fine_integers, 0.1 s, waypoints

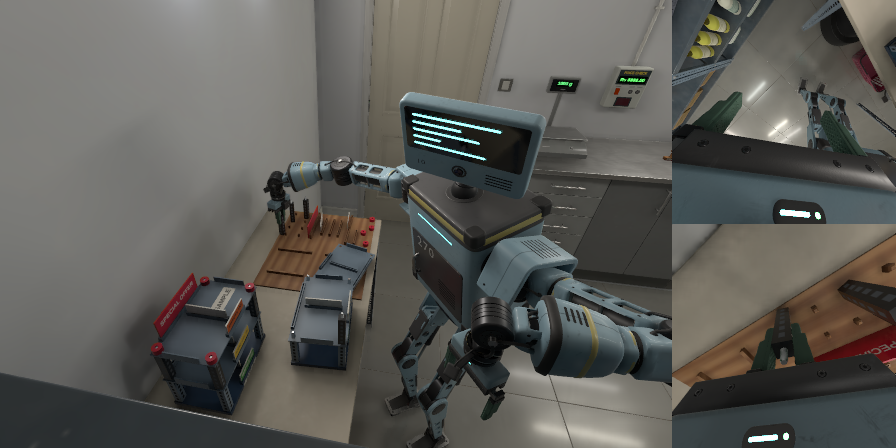R 435 -703 90, 0 0 -100, -78 -63 0, 21. L 286 392 317, 0 0 -100, 0 -100 0, 110. Base. Camera 694 672 1032, -30 -76 -58, -93 37 0
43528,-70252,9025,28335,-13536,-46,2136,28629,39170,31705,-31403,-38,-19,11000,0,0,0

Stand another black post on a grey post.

43565,-70178,11593,28219,-13749,-37,35,28633,39169,31710,-31415,-22,-14,11000,28,24,1
